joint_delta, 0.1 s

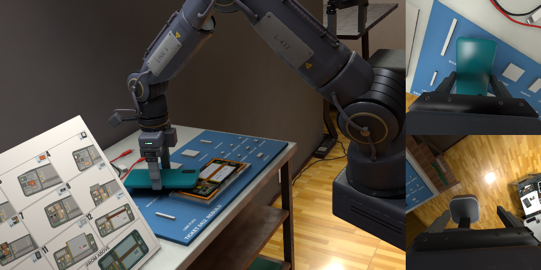R joints -15 16 1 92 -20 78 21, 439 -181 265, 0 0 -100, 0 -100 0, 110. L joints 25 32 -6 91 -19 48 28, 449 447 54, 1 0 -100, 72 -69 0, 80. Torso joints 512. Base. Camera -434 877 557, 78 -49 -39, -57 -82 -10

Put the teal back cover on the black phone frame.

L514482543542460491335498 B500500500
